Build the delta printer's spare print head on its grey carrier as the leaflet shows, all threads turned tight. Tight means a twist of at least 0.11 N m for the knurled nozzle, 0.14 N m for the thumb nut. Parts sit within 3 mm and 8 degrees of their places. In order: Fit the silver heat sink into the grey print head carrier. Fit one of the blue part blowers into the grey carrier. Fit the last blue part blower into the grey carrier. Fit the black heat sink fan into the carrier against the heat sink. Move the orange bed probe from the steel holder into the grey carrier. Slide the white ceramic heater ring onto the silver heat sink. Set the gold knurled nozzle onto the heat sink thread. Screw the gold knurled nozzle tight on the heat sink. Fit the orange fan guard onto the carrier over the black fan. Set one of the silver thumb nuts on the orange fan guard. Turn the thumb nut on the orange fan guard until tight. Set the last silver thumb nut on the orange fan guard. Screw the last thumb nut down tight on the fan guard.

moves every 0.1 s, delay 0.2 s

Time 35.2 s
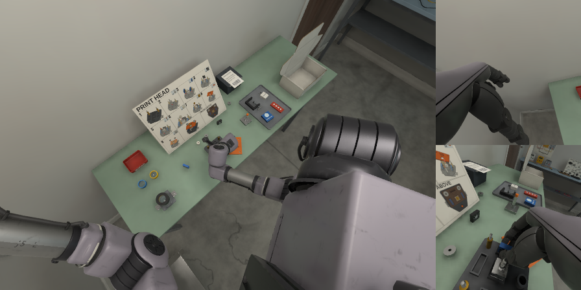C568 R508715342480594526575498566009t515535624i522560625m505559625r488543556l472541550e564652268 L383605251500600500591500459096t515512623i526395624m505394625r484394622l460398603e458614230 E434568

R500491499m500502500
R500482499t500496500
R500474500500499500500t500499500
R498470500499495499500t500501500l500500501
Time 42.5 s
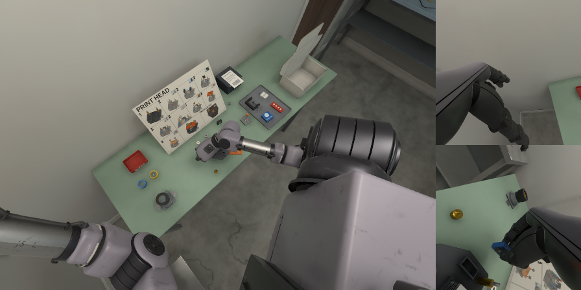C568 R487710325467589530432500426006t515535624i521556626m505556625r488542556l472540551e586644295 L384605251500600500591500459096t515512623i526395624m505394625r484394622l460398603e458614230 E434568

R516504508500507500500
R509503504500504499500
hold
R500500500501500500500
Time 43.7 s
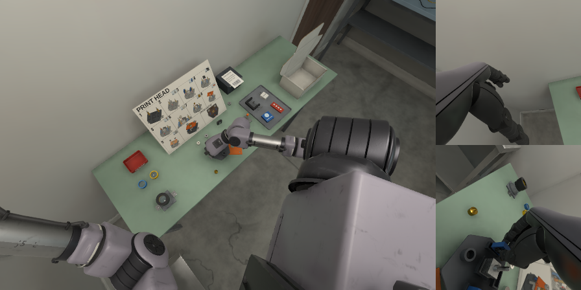C568 R495713329477594526424499435006t515535624i521556626m505556625r488542556l472540551e590640299 L384605251500600500591500459096t515512623i526395624m505394625r484394622l460398603e458614230 E434568

R500502500504500504500
R502503498506500506500t500512496r500501499l500501500
R502504497505500505500
R501503498503500503500
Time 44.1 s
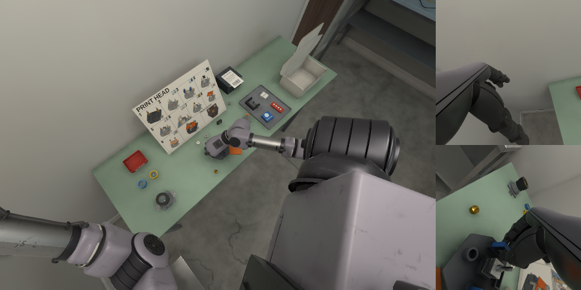C568 R494714330472591531424499435005t515535624i521555626m505556625r488542556l472540551e591640297 L384605251500600500591500459096t515512623i526395624m505394625r484394622l460398603e458614230 E434568

hold
hold
hold
R499501500t501506498i500496499m500498499
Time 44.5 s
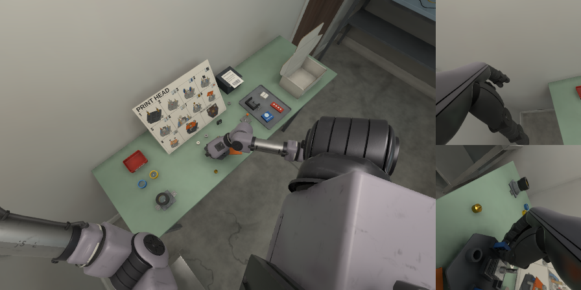C568 R495715329470589533424499435005t514536624i521555626m505556625r488543555l472541551e592640296 L383605251500600500591500459096t515512623i526395624m505394625r484394622l460398603e458614230 E434568

Rt500499500i500499500m500499500
R500501500i500501500m500501500
hold
Rt500500499i500502500m500502500
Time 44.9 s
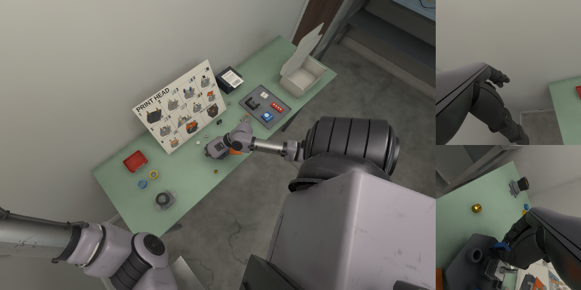C568 R495715329470589533424499435008t514534624i521556626m505557625r488543555l472541551e592640295 L383605251500600500591500459096t515512623i526395624m505394625r484394622l460398603e458614230 E434568

Rt500499500
Rt500496500i500504500m500504500
R500498500
R500491500t500498500i500505500m500503500r500499503l500499503
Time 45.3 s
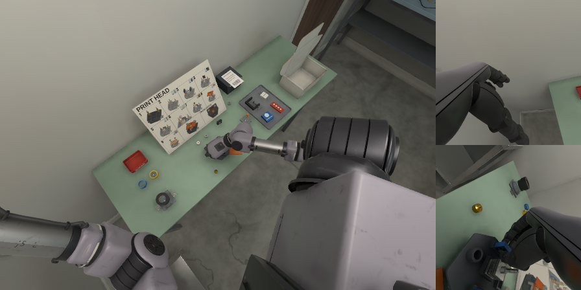C568 R495715329470589533424499435011t514532624i521558626m505559625r488543555l472541551e592640296 L383605251500600500591500459096t515512623i526395624m505394625r484394622l460398603e458614230 E434568

R500482500r500498504
R500474501500501500500t501501500r500498506l500499504
R501470503500503500500r500499505l500499504
R502474511500511499500r500499505l500499504
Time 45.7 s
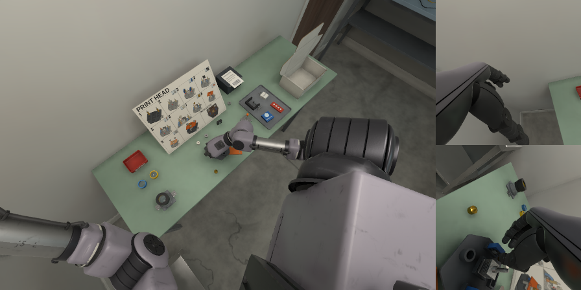C568 R495708329470589533424499435017t514530624i522563626m505562625r488541560l472539554e595638298 L383605251500600500591500459096t515512623i526395624m505394625r484394622l460398603e458614230 E434568

R504480521499520499500r500499504l500499503
R505489532498530499500l500499502
R508495541498539499500
R508502547498545499500r500500501
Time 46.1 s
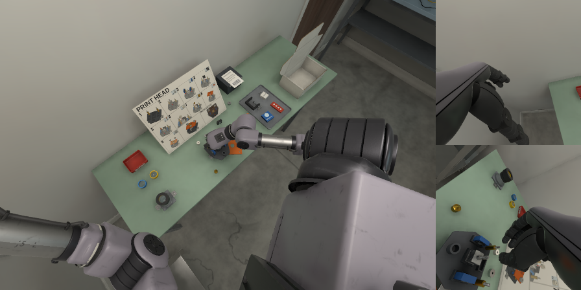C568 R497699338482591538409499459017t515531624i522563626m505562625r489540565l473538559e598634301 L384605251500600500591500459096t515512623i526395624m505394625r484394622l460398603e458614230 E434568

R509508549498546499500
R509512552498548500500
R510514551498548500500
R509516546498544500500
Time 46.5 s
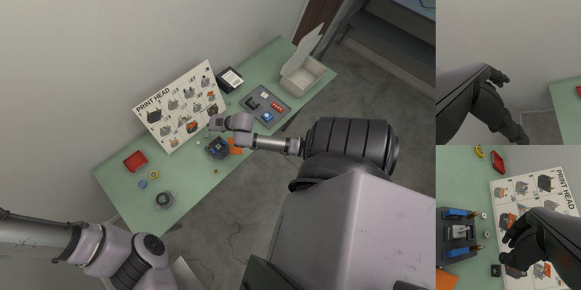C568 R502701360510593536404500526017t515531624i522563626m505562625r489540566l473538559e591640300 L383605251500600500591500459096t515512623i526395624m505394625r484394622l460398603e458614230 E434568

R508518542499539501500
R506520533499530501500
R505519522499521500500
R503513510500511500500
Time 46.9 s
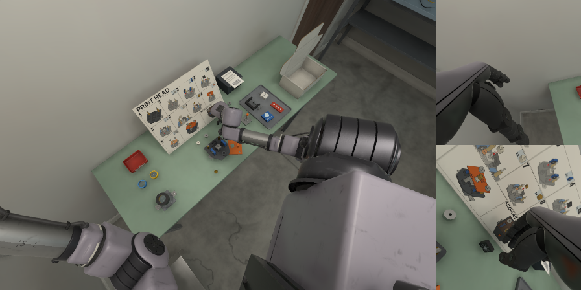C568 R506709377525594523433500574017t515531624i522563626m505562625r489540566l473538559e576645303 L383605251500600500591500459096t515512623i526395624m505394625r484394622l460398603e458614230 E434568

R501505503
hold
R500500500500500499500
hold
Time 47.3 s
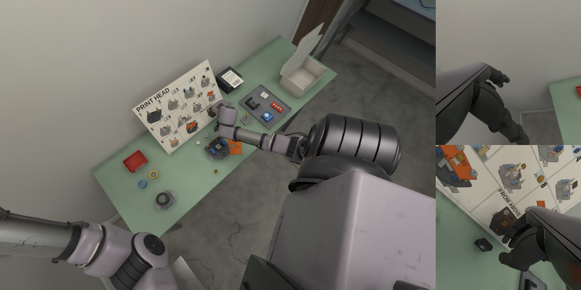C568 R507712380527594520441500580017t515531624i522563626m505562625r489540566l473538559e572646304 L384605251500600500591500459096t515512623i526395624m505394625r484394622l460398603e458614230 E434568

hold
R497507499t500498500i500501499m500502500
R494514497t500496500i500503499m500504500
R493516494i500503500
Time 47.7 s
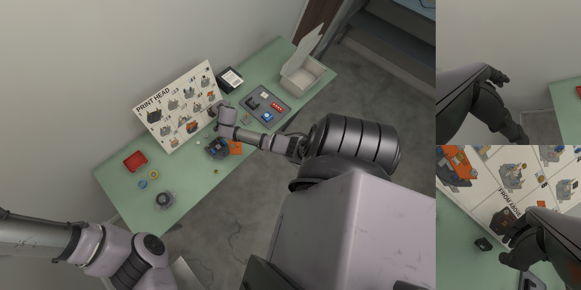C568 R507713380528594520441501581017t515531624i522563626m505563625r489540566l473538559e571646303 L384605251500600500591500459096t515512623i526395624m505394625r484394622l460398603e458614230 E434568

R495515495
R496512496
R496510497501499500500
R497509497
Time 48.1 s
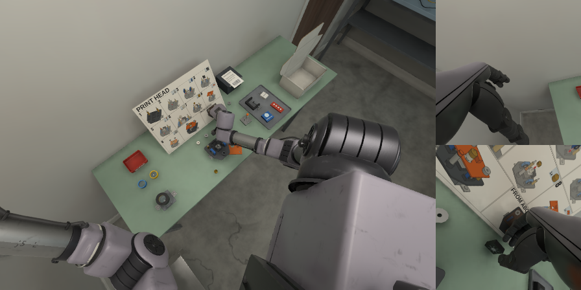C568 R504719378528594520441501581024t515527624i522566626m505566625r489540566l473538559e566648301 L383605251500600500591500459096t515512623i526395624m505394625r484394622l460398603e458614230 E434568

R497506498
R499503499
hold
hold
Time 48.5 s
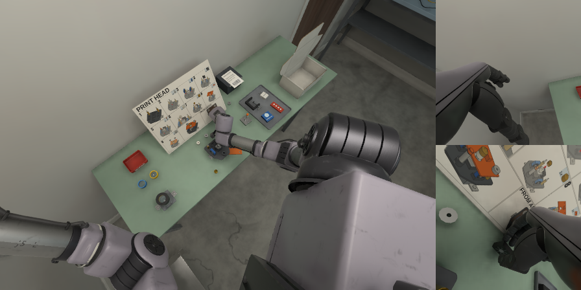C568 R503722377528594521440500580024t515527624i522566626m505566625r489540566l473538559e564649299 L383605251500600500591500459096t515512623i526395624m505394625r484394622l460398603e458614230 E434568

hold
Rt500502500i500497500m500498500
Rt500505500i499494500m500495500
hold
Rt500504500i499494500m500495500
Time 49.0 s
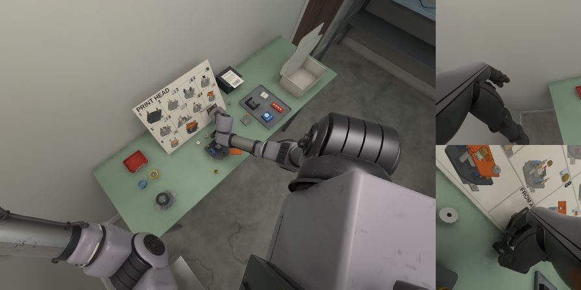C568 R503722377528594521440500580022t515528624i522565626m505565625r489540566l473538559e564649299 L383605251500600500591500459096t515512623i526395624m505394625r484394622l460398603e458614230 E434568

Rt500504500i499494500m500495500
Rt500504500i499494500m500495500
Rt500504500i499493499m500495500
Rt500499500i500498499m500495500
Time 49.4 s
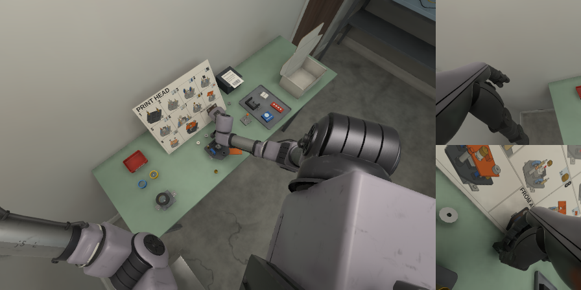C568 R504722377528594521440500580009t515534624i521557626m505559625r489540566l473538559e564649299 L383605251500600500591500459096t515512623i526395624m505394625r484394622l460398603e458614230 E434568

Rt501503499i500497499m500499499
Rt501509497i500496498m500498498r500500498l500500499
Rt502514496i499494498m500497498r500500497l500500497
Rm500496498
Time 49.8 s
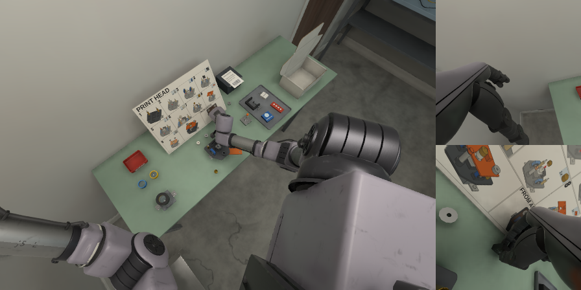C568 R504722377528594521440500580007t515533625i521555626m505556625r489540566l473538559e564649299 L383605251500600500591500459096t515512623i526395624m505394625r484394622l460398603e458614230 E434568

Ri499493498r500500497
R500495500m500495498r500500497l500500498
R500490500l500500498
R500486501r500500497l500500498
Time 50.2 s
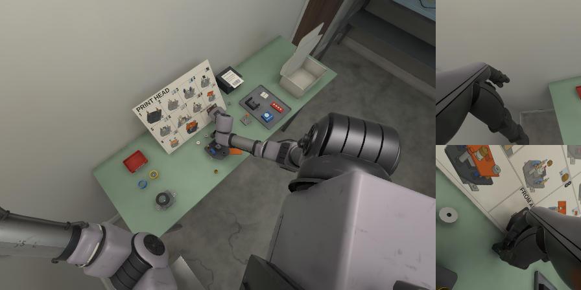C568 R504722377528594521440500580006t515535624i521555626m505556625r489540562l473538556e565649299 L383605251500600500591500459096t515512623i526395624m505394625r484394622l460398603e458614230 E434568

R499485500l500501498
R500485500r500501497l500501498
R500487500
R500493500r500501498l500501498
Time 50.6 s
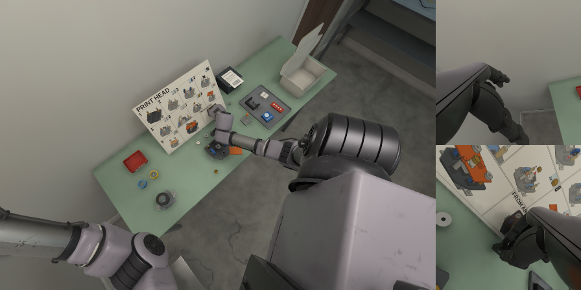C568 R503716377528594521440500580006t515535624i521555626m505556625r489540559l473538553e568648300 L383605251500600500591500459096t515512623i526395624m505394625r484394622l460398603e458614230 E434568

hold
hold
Rt501511496r500502499l500501499
R500498499
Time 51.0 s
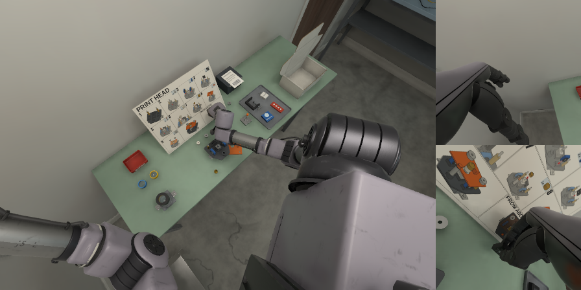C568 R503713377528594521440500580006t515535624i521555626m505556625r488541557l472539551e568648301 L383605251500600500591500459096t515512623i526395624m505394625r484394622l460398603e458614230 E434568

R499489496
R498478491499499501500
R496473481
R494473471500498501500
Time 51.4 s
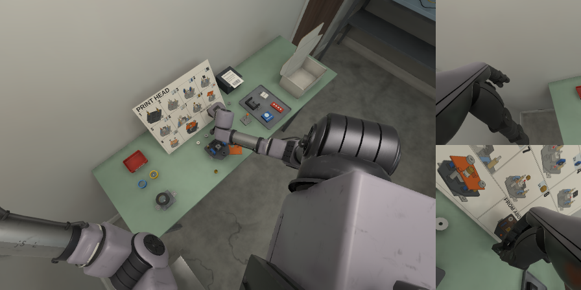C568 R503708375527594521440500580006t515535624i521555626m505556625r488543556l472540551e571647301 L383605251500600500591500459096t515512623i526395624m505394625r484394622l460398603e458614230 E434568

R491477461500498501500
R490483456499498501500
R489494454499497501500
R490505457499497501500
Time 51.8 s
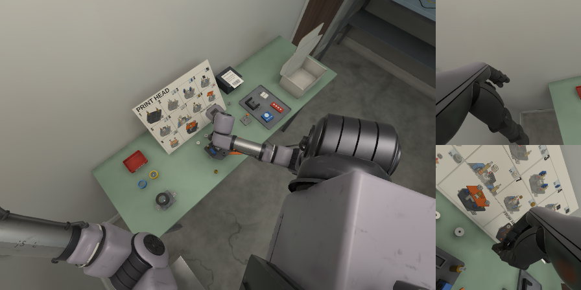C568 R499698359525595521437499578006t515535624i521555626m505556625r488543556l472540550e573649289 L383605251500600500591500459096t515512623i526395624m505394625r484394622l460398603e458614230 E434568

R493518467499498501500
R495526477
R497527488500499501500
R499523495
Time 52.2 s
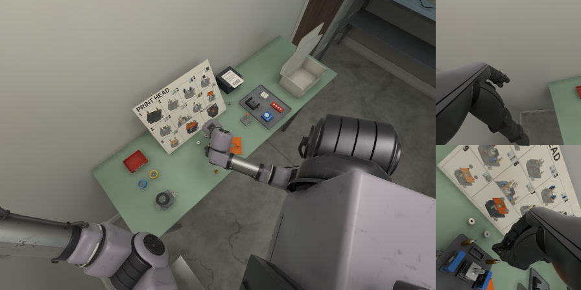C568 R496704344523595521435499576006t515535624i521555626m505556625r488543556l472540550e569652273 L384605251500600500591500459096t515512623i526395624m505394625r484394622l460398603e458614230 E434568

R500513499
hold
hold
hold
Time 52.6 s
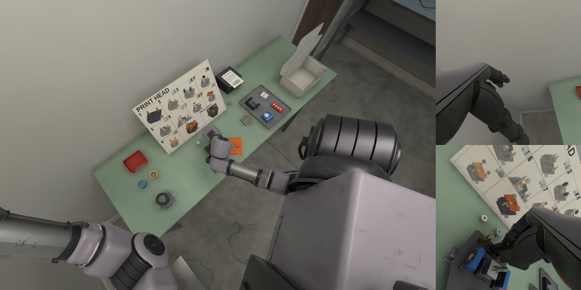C568 R495711343522595521434498575005t515535624i521555626m505556625r488543556l472540550e568652272 L383605251500600500591500459096t515512623i526395624m505394625r484394622l460398603e458614230 E434568

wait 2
R502502501496500505500
R503503502494499509500
R503505502496499507500
R500506500
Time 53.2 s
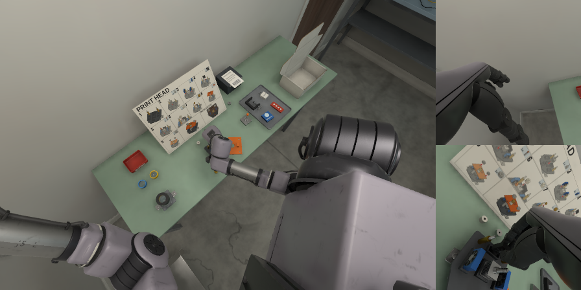C568 R495711343517597518434498575005t515535624i521555626m505556625r488543556l472540550e572651274 L383605251500600500591500459096t515512623i526395624m505394625r484394622l460398603e458614230 E434568

R500505500
R501502501
R500502500503500496500
R498502498506500493500
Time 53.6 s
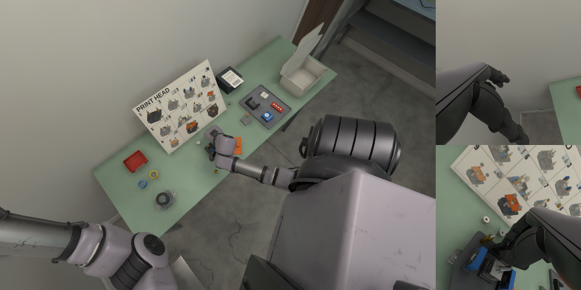C568 R496713343513598516434497575005t514535624i521555626m505556625r488543556l472540550e573651275 L383605251500600500591500459096t515512623i526395624m505394625r484394622l460398603e458614230 E434568

R497503497505500495500
R499503499503500497500
R500502500
hold
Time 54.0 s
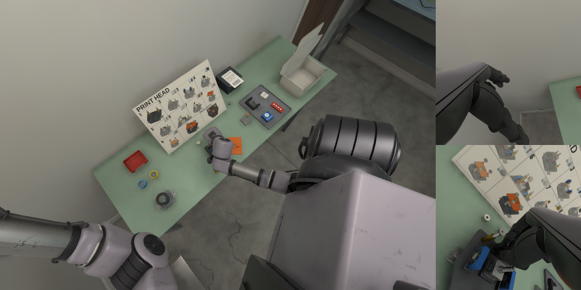C568 R495714343520596522434497575006t514535624i521555626m505556625r488543556l472540550e569652272 L384605251500600500591500459096t515512623i526395624m505394625r484394622l460398603e458614230 E434568

hold
Rt501508498i500494498m500496498
R500501500t500503499i500498499m500499499
Rt500499500i500501500m500501500
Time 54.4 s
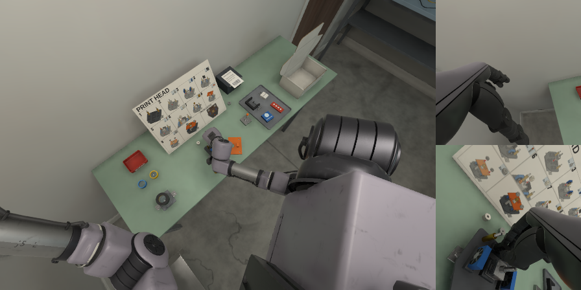C568 R495715343521595522434497575006t514535624i521555626m505556625r488543556l472540550e569652272 L383605251500600500591500459096t515512623i526395624m505394625r484394622l460398603e458614230 E434568

hold
Ri500501500m500501500
Rt500499500i500501500m500501500
Rt500497500i500503500m500503500
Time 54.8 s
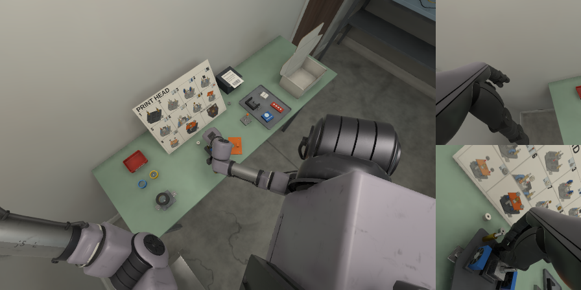C568 R495715343521595522434497575009t514533624i521557626m505557625r488543556l472540550e569652272 L383605251500600500591500459096t515512623i526395624m505394625r484394622l460398603e458614230 E434568

R500498500t500495500i500504500m500504500
R500491500t500497500m500504500r500499502l500499501
R500483500
R503477502499501500500i500503500r500499504l500499503
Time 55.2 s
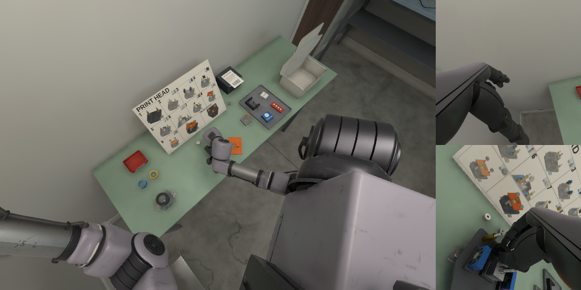C568 R495713343521595523434497575016t514529624i522560626m505561625r488543556l472540551e569652272 L383605251500600500591500459096t515512623i526395624m505394625r484394622l460398603e458614230 E434568

R507476506499502501500t501501500m500501500r500499505l500499504
R519480516498505502500t501502500i500502499r500499505l500499505
R532485526496509503500r500499505l500499505
R540491532495511505500r500499504l500499504
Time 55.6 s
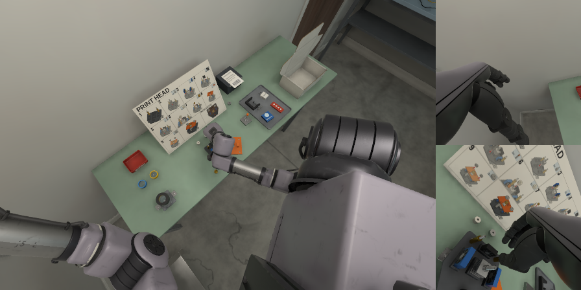C568 R499704346520596520437497577018t515530624i522563626m505563625r489541562l473539555e575650276 L383605251500600500591500459096t515512623i526395624m505394625r484394622l460398603e458614230 E434568

R542495534495513506500
R543499534496513506500
R542501534496512506500
R544503535496513506500
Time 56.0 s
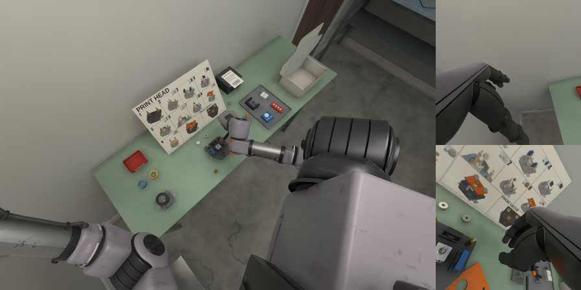C568 R517701359514599510452498588017t515531624i522563625m505563625r489540566l473538559e594638297 L383605251500600500591500459096t515512623i526395624m505394625r484394622l460398603e458614230 E434568

R544503535497513506500
R540504531497512506500
R537504529497511506500
R532504525498509505500
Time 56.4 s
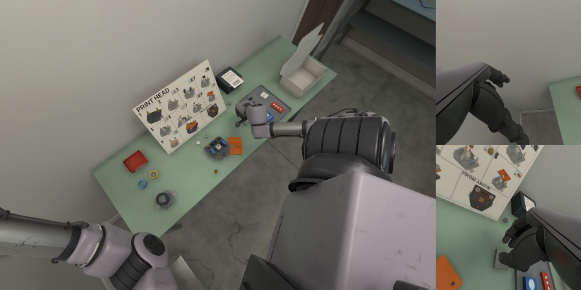C568 R536703374506600502469500595017t515531624i522563625m505563625r489540566l473538559e607618317 L384605251500600500591500459096t515512623i526395624m505394625r484394622l460398603e458614230 E434568

R526503520499507504500
R514502510500504502500
R504500503500502501500
hold
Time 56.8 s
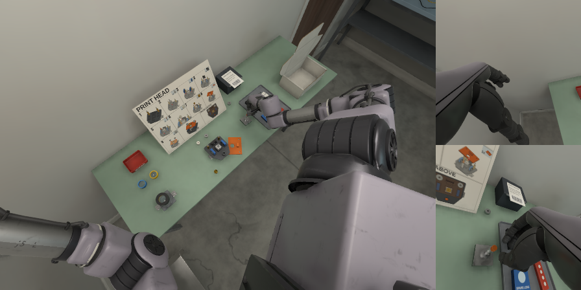C568 R546704382500600500479500598017t515531624i522563625m505563625r489540566l473538559e609607325 L384605251500600500591500459096t515512623i526395624m505394625r484394622l460398603e458614230 E434568

R500500500
R500502500t500497500i500502500m500503500
R497507499t500495500i500504500m500505500
R493513498m500504500
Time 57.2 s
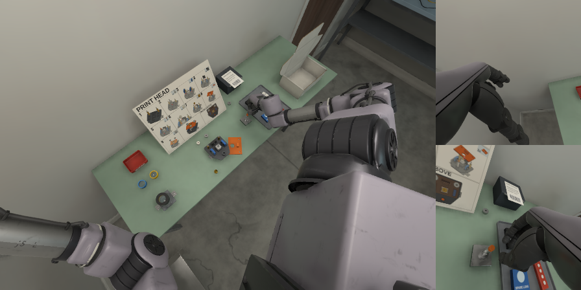C568 R546704382500600500480500598018t515531624i522564625m505563625r489540566l473538559e609608324 L384605251500600500591500459096t515512623i526395624m505394625r484394622l460398603e458614230 E434568

R492515497
R493514498500500499500
R494512499
R494510498
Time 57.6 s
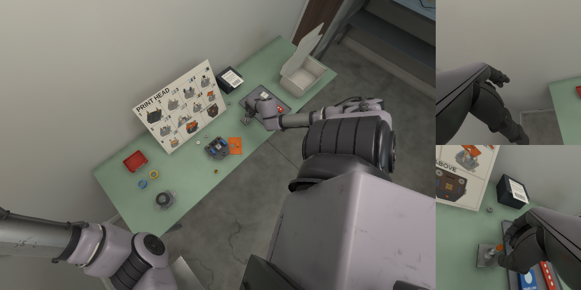C568 R543710381500600500480500598026t515526624i522567625m505567625r489540566l473538559e606618318 L384605251500600500591500459096t515512623i526395624m505394625r484394622l460398603e458614230 E434568

R496508498
R497506499
hold
R499501500
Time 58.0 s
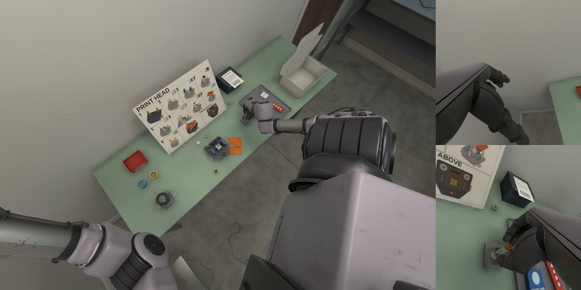C568 R541714381500600500480500598026t515526624i522567625m505567625r489540566l473538559e603624314 L384605251500600500591500459096t515512623i526395624m505394625r484394622l460398603e458614230 E434568

hold
hold
hold
hold
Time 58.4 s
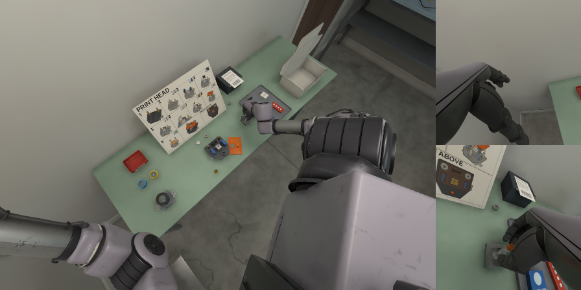C568 R541714381500600500480500598026t515526624i522567625m505567625r489540566l473538559e602624314 L383605251500600500591500459096t515512623i526395624m505394625r484394622l460398603e458614230 E434568

R501500500
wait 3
Rt500503500i500498500m500496500
Rt500504500i500496500m500495500
Rm500495500
Rt500504500i500496500m500495500
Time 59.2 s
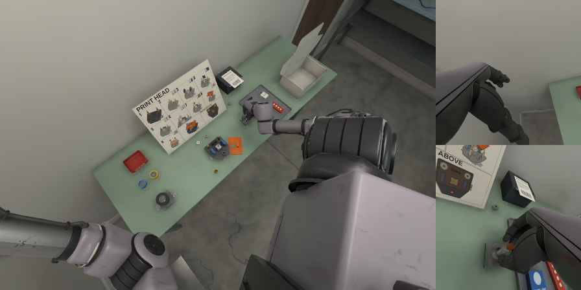C568 R541714381500600500480500598021t515528624i522565625m505564625r489540566l473538559e602624314 L383605251500600500591500459096t515512623i526395624m505394625r484394622l460398603e458614230 E434568

Ri500496500m500495500
Rt500503500i500496500m500495500
Rt500503500i500496500m500495500
Rt500503500i500496500m500495500
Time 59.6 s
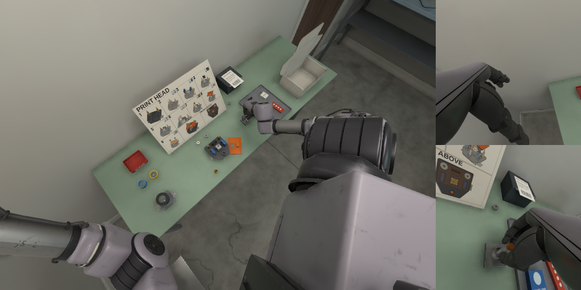C568 R541714381500600500480500598012t515532624i522560625m505558625r489540566l473538559e602624314 L383605251500600500591500459096t515512623i526395624m505394625r484394622l460398603e458614230 E434568

Rt500503500i500496500m500494500
Rt500499500i500495500m500499499
Ri500495500m500500499
Rt500501500i500498500m500498499
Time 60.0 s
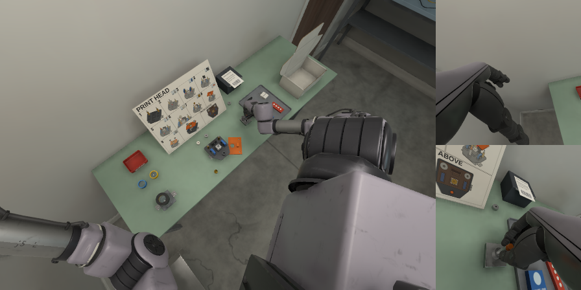C568 R541714381500600500480500598006t515534624i521556625m505554626r489540566l473538559e602624314 L383605251500600500591500459096t515512623i526395624m505394625r484394622l460398603e458614230 E434568

Rt500507499m500496499
Rt501511497i500498498m500494498r500500497l500500498
R501497500m500495498
R501493500i500496499m500494498r500500497l500500497
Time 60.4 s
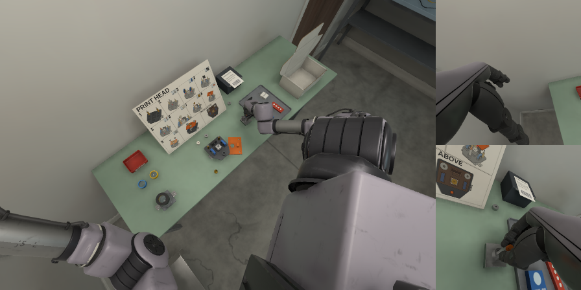C568 R541714381500600500480500598005t515534624i521555626m505554626r489540565l473538559e602624314 L383605251500600500591500459096t515512623i526395624m505394625r484394622l460398603e458614230 E434568

R500488500t500508498i500495499r500500497
R499485500l500500498
R500484500t500509498m500494497r500500497l500500498
R500485501t500510497r500501497l500500498
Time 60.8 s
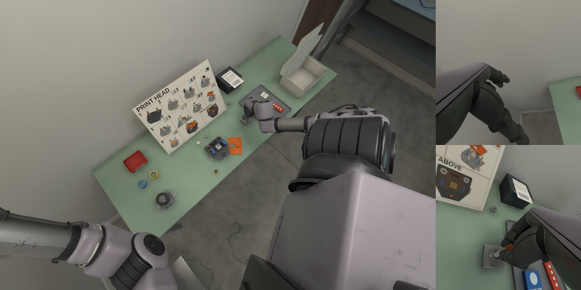C568 R541710380500600500480500598004t515534624i521554625m505553626r489540561l473538556e605619317 L383605251500600500591500459096t515512623i526395624m505394625r484394622l460398603e458614230 E434568

R500489501m500494497l500501498
Rr500501498l500501498
Rt500510497r500501498l500501498
hold
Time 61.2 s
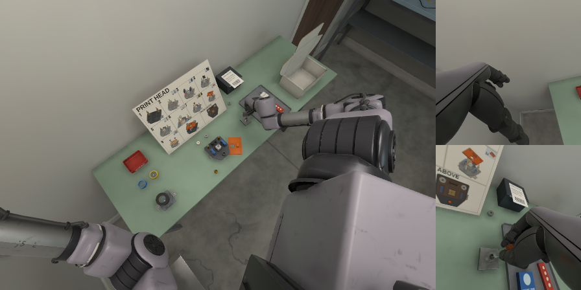C568 R541705381500600500480500598004t515535624i521554625m505553626r488541558l473538553e607614321 L383605251500600500591500459096t515512623i526395624m505394625r484394622l460398603e458614230 E434568

Rt500511497m500493497r500501499l500501499
R497499494500496500500r500501499
R491496484500491500500i500495498l500501499
R484494474500486500500m500493496
R479493466500481500500
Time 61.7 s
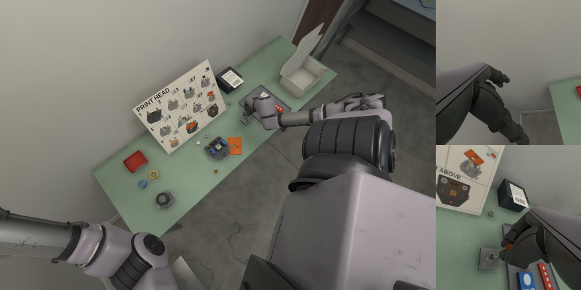C568 R540705379500600500476500597004t515535625i521554625m505553626r488543556l472539551e608613321 L383605251500600500591500459096t515512623i526395624m505394625r484394622l460398603e458614230 E434568

R476492460500477499500t500512496m500492496
R474492457500476499500
R473493456500475500500
R473494455500475500500
